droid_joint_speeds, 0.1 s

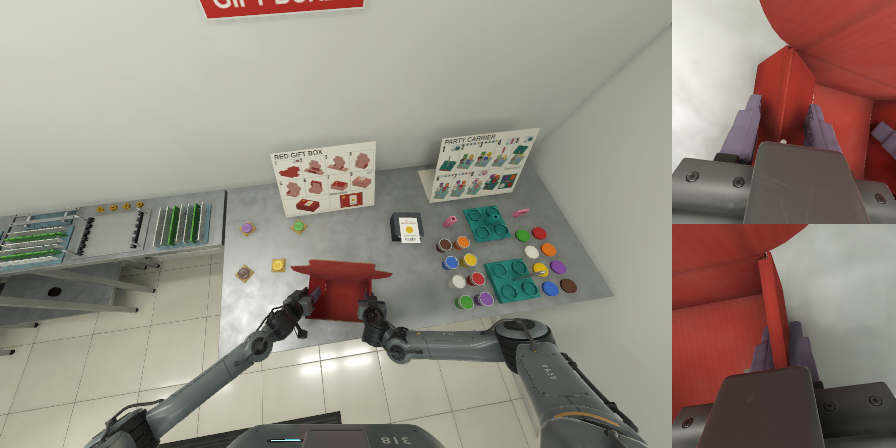R joints 29 33 -110 93 34 -62 80, 318 -129 891, 56 -4 -83, -7 -100 1, 13. L joints -11 33 -50 100 7 -30 57, 333 91 924, 55 -35 -76, -8 -92 38, 44. Torso joints 697. Base. Head 0 66. Camera 220 0 1807, 41 0 -91, 0 -100 0

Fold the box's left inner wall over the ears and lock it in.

[0.00, 0.00, 0.00, 0.00, 0.00, 0.00, 0.00, 0.96, 0.24, -0.43, -0.59, -0.32, 1.31, -0.67, -1.23, 0.53, 0.000, 0.000, 0.000, 0.00, 0.00, 0.00]
